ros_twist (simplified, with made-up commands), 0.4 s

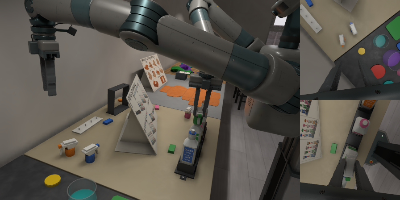R 314 36 211, 0 0 -100, -98 -19 0, 27. L 791 381 319, 0 0 -100, -87 50 0, 49. Base. Camera 252 879 563, 31 -88 -36, -93 -36 9

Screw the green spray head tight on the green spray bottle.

right_twist: {linear: {x: 0.002, y: -0.002, z: -0.001}, angular: {x: 0.00, y: 0.00, z: -2.21}}
right_gripper: {position: 0.017}
left_twist: {linear: {x: 0.000, y: 0.000, z: 0.000}, angular: {x: 0.00, y: 0.00, z: 0.00}}
left_gripper: {position: 0.049}
cmd_vel: {linear: {x: 0.000, y: 0.000}, angular: {z: 0.000}}
